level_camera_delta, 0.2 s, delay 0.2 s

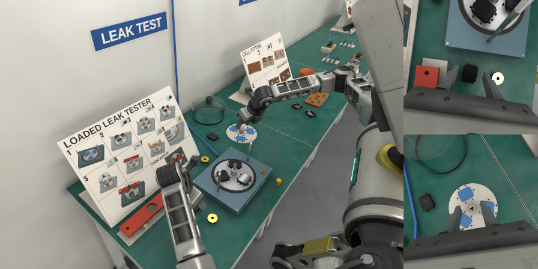R 190 656 864, -22 91 36, 85 0 53, 43. L -11 669 476, 30 91 30, 72 0 -70, 56. Base. Camera 708, 1 64 77, 100 -1 0

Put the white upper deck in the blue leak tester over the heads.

R500499500500500500500 L499506499500499500500 B500500500
